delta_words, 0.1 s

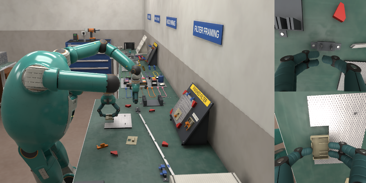R -176 633 1476, 1 100 1, 100 -1 6, 36, tips 0 -27 130, 12 27 131, -12 27 131. L -13 626 1705, -1 100 0, 6 0 -100, 6, tips 0 12 130, 12 -11 130, -12 -10 130. Base. Camera 676, 0 30 95, 100 0 0

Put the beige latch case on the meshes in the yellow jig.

R down 1 tipaway 0 close 15t500510495i500492497m500492497 L right 0 open 1t500500500i500500501m500499500 B500500500
